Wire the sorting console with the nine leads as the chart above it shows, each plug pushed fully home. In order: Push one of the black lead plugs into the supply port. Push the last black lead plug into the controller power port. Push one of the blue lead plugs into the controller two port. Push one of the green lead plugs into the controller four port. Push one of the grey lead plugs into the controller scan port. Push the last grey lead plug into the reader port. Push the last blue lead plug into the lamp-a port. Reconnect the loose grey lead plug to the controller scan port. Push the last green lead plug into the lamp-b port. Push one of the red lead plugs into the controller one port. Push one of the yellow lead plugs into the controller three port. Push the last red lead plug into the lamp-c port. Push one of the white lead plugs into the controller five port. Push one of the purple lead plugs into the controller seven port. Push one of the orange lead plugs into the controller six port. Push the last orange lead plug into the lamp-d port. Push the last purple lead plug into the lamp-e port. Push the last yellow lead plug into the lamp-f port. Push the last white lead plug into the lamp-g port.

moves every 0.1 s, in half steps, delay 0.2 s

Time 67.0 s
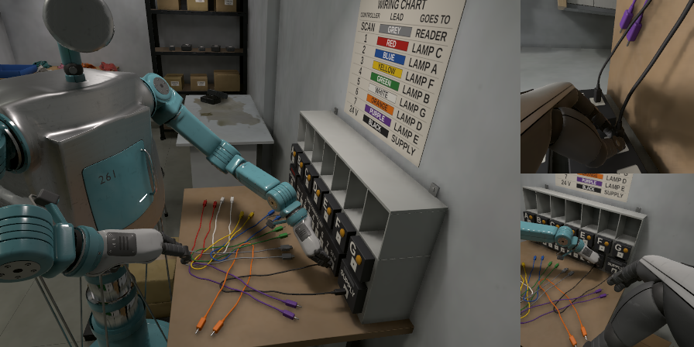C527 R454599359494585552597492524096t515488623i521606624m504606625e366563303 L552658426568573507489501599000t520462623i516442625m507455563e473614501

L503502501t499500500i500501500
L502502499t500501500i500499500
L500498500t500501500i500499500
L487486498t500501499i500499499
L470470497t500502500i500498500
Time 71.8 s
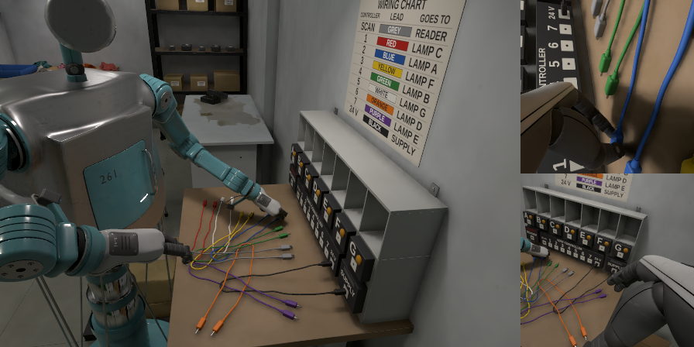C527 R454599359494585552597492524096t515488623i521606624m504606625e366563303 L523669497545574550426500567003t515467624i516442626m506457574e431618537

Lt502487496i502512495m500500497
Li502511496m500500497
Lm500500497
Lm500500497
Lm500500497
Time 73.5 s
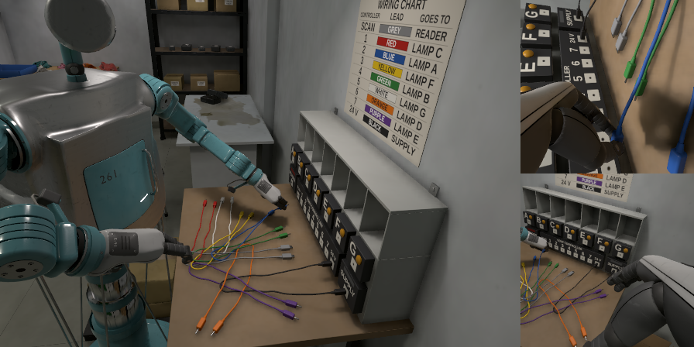C527 R454599359494585552597492524096t515488623i521606624m504606625e366563303 L524657496554574539441500581001t516465624i517443625m507455563e437605548

L520498496499548503500
L528504501498536501500
L532508506500520500500
L528510508
L516506505
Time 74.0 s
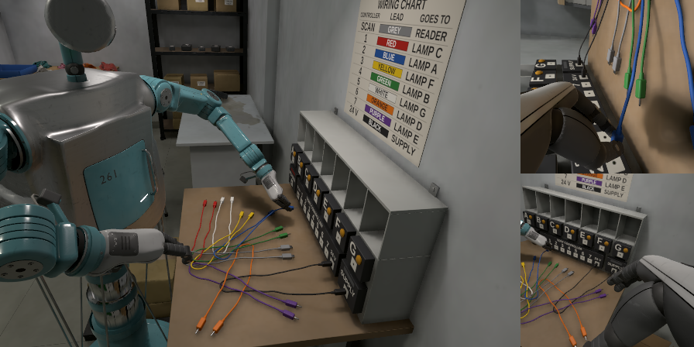C527 R454599359494585552597492524096t515488623i521606624m504606625e366563303 L530656493565575512482500598001t516465624i517443625m507455563e451584555

L506504500
hold
L500500500
Lt503485495
hold
hold
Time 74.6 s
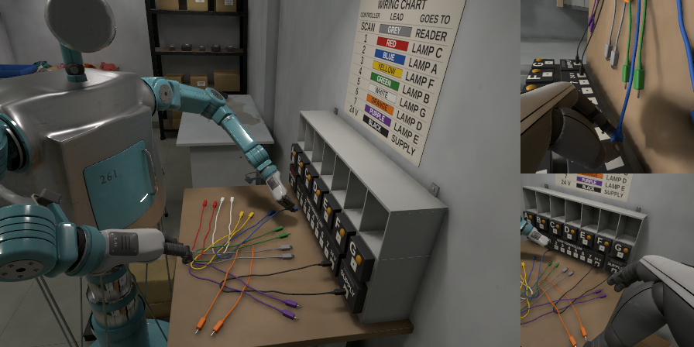C527 R454599359494585552597492524096t515488623i521606624m504606625e366563303 L534658494566575510485500599001t516465624i517443625m507455563e455582554

hold
hold
hold
L508500499499502496500
L515502499500504494500
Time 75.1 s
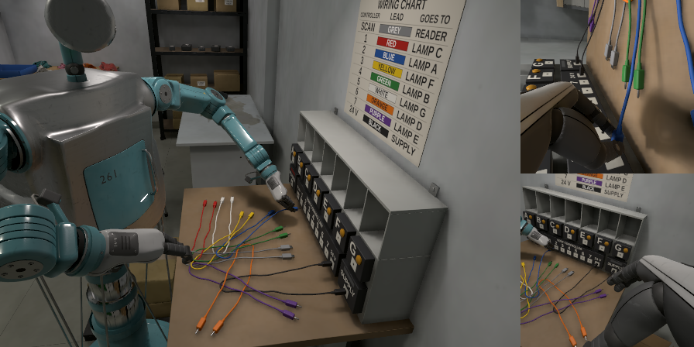C527 R454599359494585552597492524096t515488623i521606624m504606625e366563303 L534658494566575510485500599001t516465624i517443625m507455563e455582554

L515502501
L513500502
L511500503
L509500501
hold
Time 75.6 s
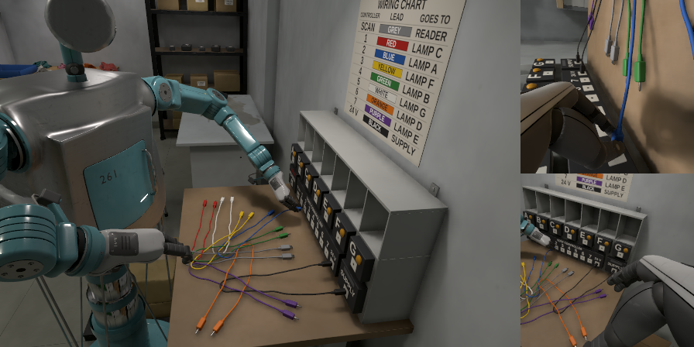C527 R454599359494585552597492524096t515488623i521606624m504606625e366563303 L537658494568573509487500599001t517465624i517443625m507455563e457583553

hold
hold
L503502503500504500500t503476490i504524488
L508502504500506500500t504468485i506532482
L513498506t504467484
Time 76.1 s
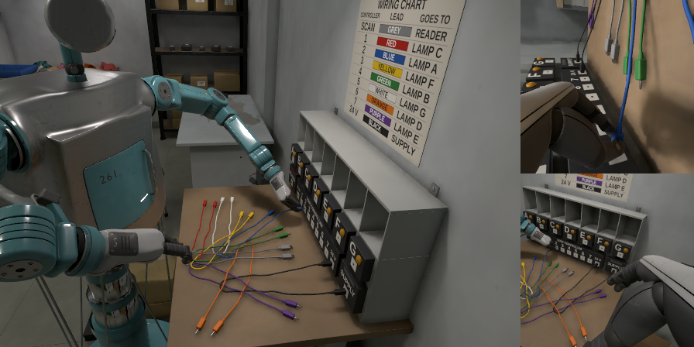C527 R454599359494585552597492524096t515488623i521606624m504606625e366563303 L538658494568573508487500599001t517465624i517443625m507455563e458582552

L517498507
L520500508i507532482
L522498509t502468484
L525498511501498497500
L525500511
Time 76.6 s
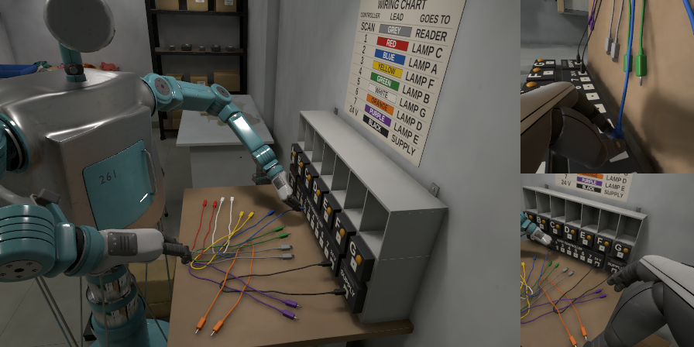C527 R454599359494585552597492524096t515488623i521606624m504606625e366563303 L540658495568573506490501600000t520464623i516444625m507455563e461579551

L522502509
hold
hold
L513504508
L509506508
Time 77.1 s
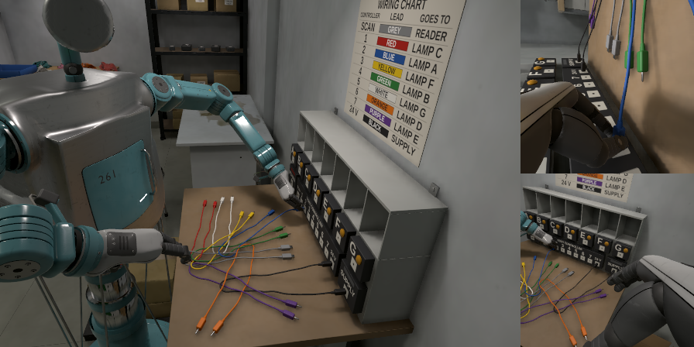C527 R454599359494585552597492524096t515488623i521606624m504606625e366563303 L541657495568573506490501600000t524463623i516444625m507455563e463577551

L509506509
L512506511
L519504513
L526502515
L528502516
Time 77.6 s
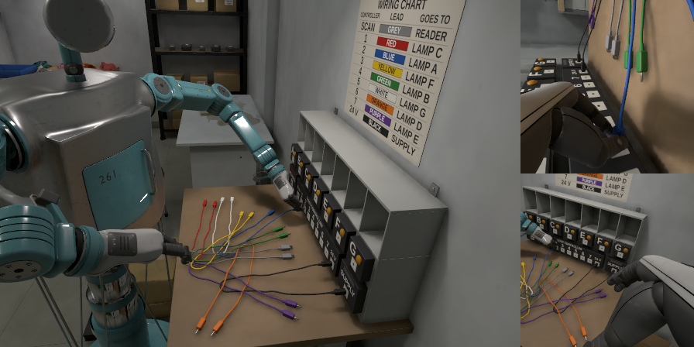C527 R454599359494585552597492524096t515488623i521606624m504606625e366563303 L541658495568573506490501600000t523463623i516443625m507455563e462578551

L526504515
hold
hold
hold
L511502507t497484494i503518493
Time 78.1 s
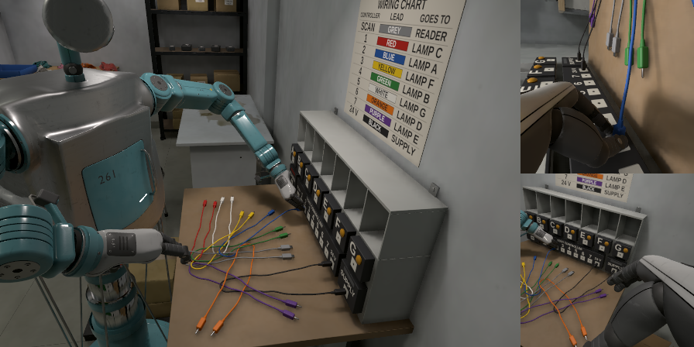C527 R454599359494585552597492524096t515488623i521606624m504606625e366563303 L542657496568573505491501600000t524463623i516443625m507455563e464576550

L501500502t499500500i500501500
L500500500t500501500i500499500
L500498500t500501500i500499500
L484484497t500502499i500499499
L466466492i500498499
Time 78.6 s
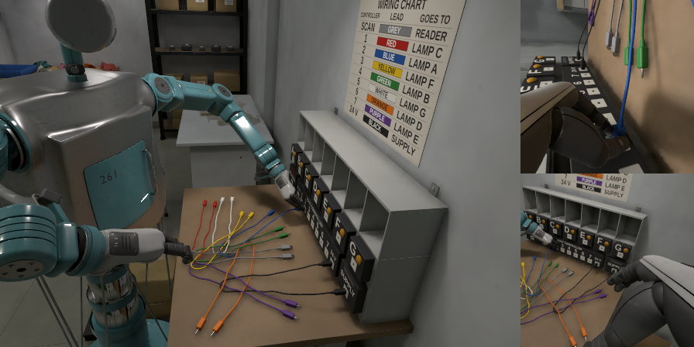C527 R454599359494585552597492524096t515488623i521606624m504606625e366563303 L542657496568573507490500599002t525465623i516440626m507455563e463578551

L458450482501496502500t496507501i499492500m500501504
L462442475501492502500t494507501
L465440463500488500500t493506501m500501508
L463448434500478500500t495503501
L464464411500466500500t496501501
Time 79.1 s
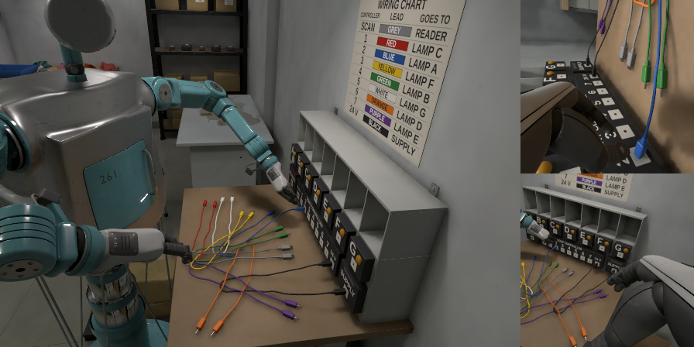C527 R454599359494585552597492524096t515488623i521606624m504606625e366563303 L533646492567573510486500599012t520472624i515434625m507456566e456576555

L468512411500464500500m500500502
L477562430500470500500m500500502
L482586451501480502500m500500502
L487580468501488502500m500500502
L493560485
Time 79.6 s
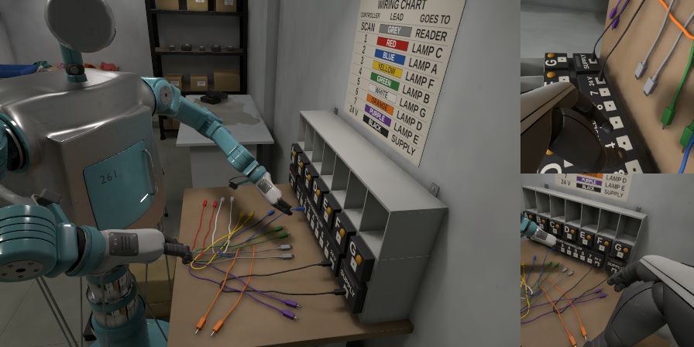C527 R454599359494585552597493524096t515488623i521606624m504606625e366563303 L525649473562574527460500592014t515474625i515432626m507457572e453599546

L496544495
L500524500
hold
hold
hold
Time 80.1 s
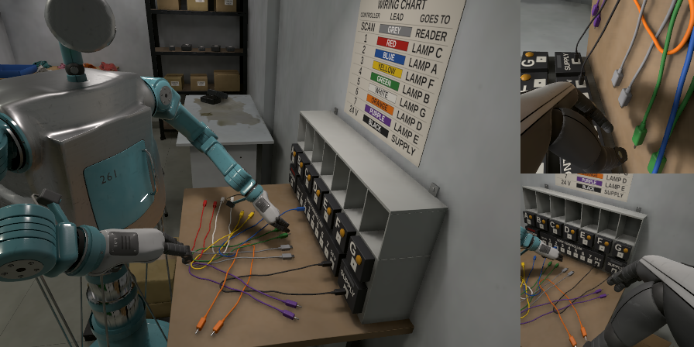C527 R454599359494585552597492524096t515488623i521606624m504606625e366563303 L524661470561574529457499590014t515474625i515432626m507457574e449611538

L500520500
L498538501
L498542501498500501500
L498534501
L500520500
hold
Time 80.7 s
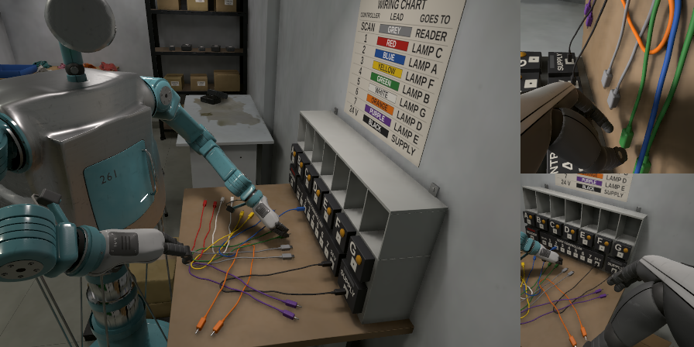C527 R454599359494585552597492524096t515488623i521606624m504606625e366563303 L524667470561574529457500590014t515474625i515432626m507457574e447613537

L500500500
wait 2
Lt500494500i501506500
hold
Lt500494500i500506500
Lt500495500i500506500
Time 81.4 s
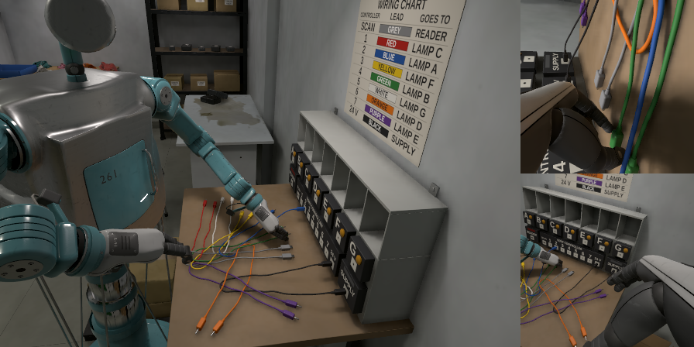C527 R454599359494585552597492524096t515488623i521606624m504606625e366563303 L524670470561574529457500590012t515473625i515433626m507457574e446614536

Lt500495500i501506500
Lt500495500i501506500
Lt500497499i501504499
Lt500492497i501508497m500500498
Lt501487495i502513495m500500497
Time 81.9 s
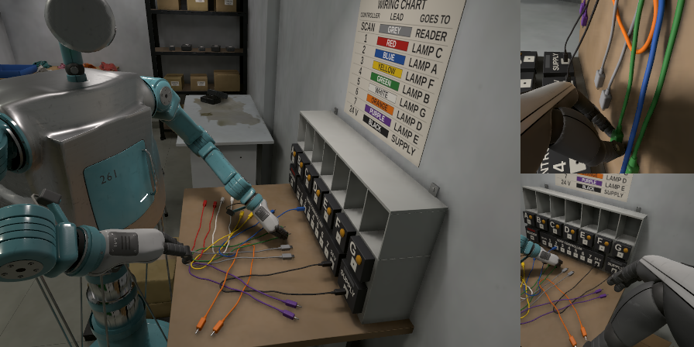C527 R454599359494585552597492524096t515488623i521606624m504606625e366563303 L524669470561574529457500590002t515466625i516441626m507457574e446614536

Lt501486495i502513495m500500497
Lt502486495i502514495m500500497
Lm500500497
Lm500500497
Lm500500497
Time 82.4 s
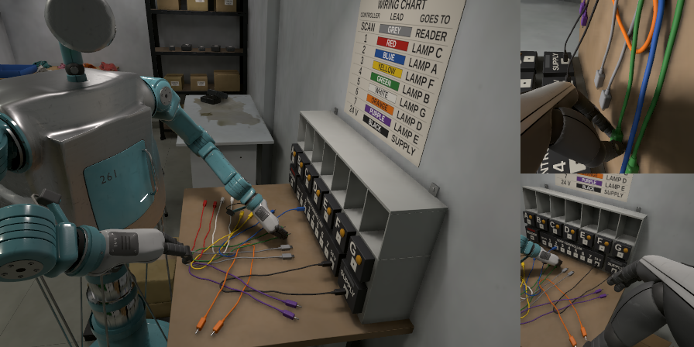C527 R454599359494585552597492524096t515488623i521606624m504606625e366563303 L524670470561574529457500590000t515465624i516442626m507457570e446614536

hold
Lm500500497
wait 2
L500482500t502483495i503516494m500499498
L500460500500502500500t502483494i503517493
L506444500500510500500e528460528
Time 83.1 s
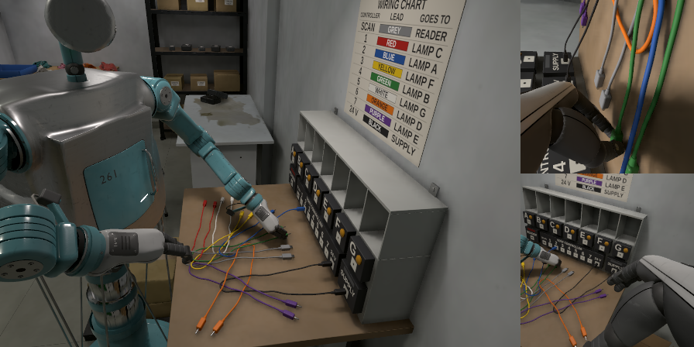C527 R454599359494585552597492524096t515488623i521606624m504606625e366563303 L524670470561574529457500590000t515465624i516442626m507457565e446614536

L515440501500518500500t502483494m500499499
L523454501500528500500
L532474500500536500500
L542494505500532500500
L547502508498522501500
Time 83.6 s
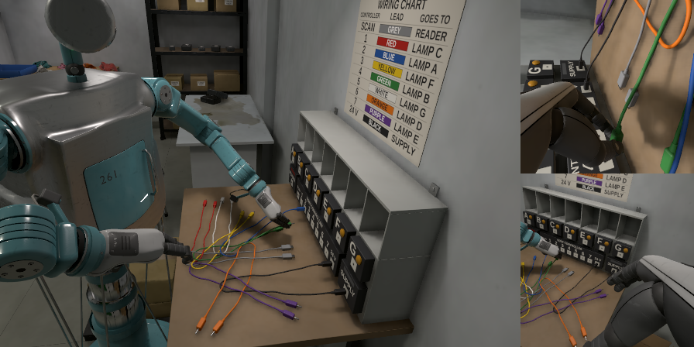C527 R454599359494585552597492524096t515488623i521606624m504606625e366563303 L527657470564574521469500595001t515464624i516442625m507455563e453604543

L540508506
L528508503
L515506501
hold
hold
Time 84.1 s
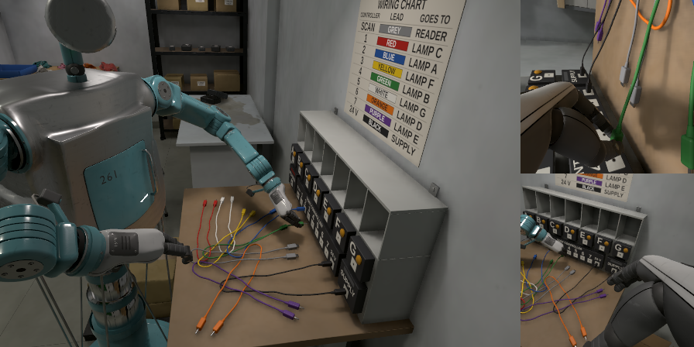C527 R454599359494585552597492524096t515488623i521606624m504606625e366564303 L537657470566574510485500599001t515464624i516442625m507455563e461596543

hold
hold
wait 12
L508502504500504500500
L515504506500506500500
L518502504
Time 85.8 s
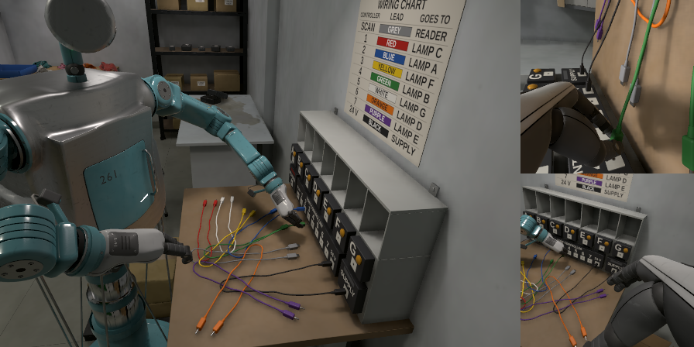C527 R454599359494585552597492524096t515488623i521606624m504606625e366563303 L537658470566574509485500599001t515465624i516442625m507455563e462596543

L514500504500502500500
L511500503
L509502503
L506500500
hold
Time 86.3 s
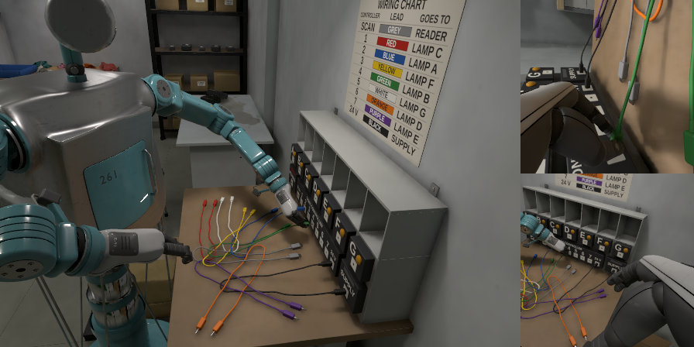C527 R454599359494585552597492524096t515488623i521606624m504606625e366563303 L541658471567574508488500599001t516465624i516442625m507455563e464594542

hold
L505500503t502479492i504520492
L507500502t504468485i506530484
L511500503t504466483i505534481
L516500503499502498500
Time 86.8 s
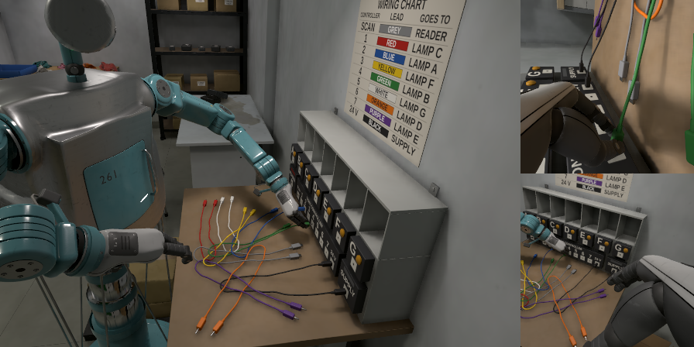C527 R454599359494585552597492524096t515488623i521606624m504606625e366563303 L541658472566574508488500599001t516464624i518442626m507455563e465594542

L521498506
L524498509502500499500
L527498510
L527498510
hold
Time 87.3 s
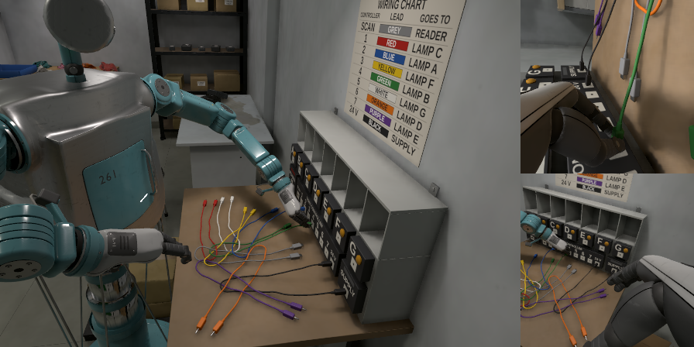C527 R454599359494585552597492524096t515488623i521606624m504606625e366564303 L544658472566574507489500599000t520463624i517442625m507455563e466593541

hold
L520502508
hold
hold
hold
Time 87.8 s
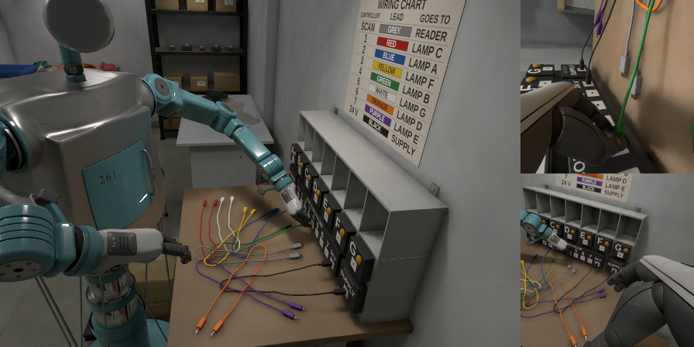C527 R454599359494585552597492524096t515488623i521606624m504606625e366563303 L544658472566575507490500599000t522463624i517442625m507455563e467592541

hold
L508502506
L504502505
L504502507
L508502510
L514502510
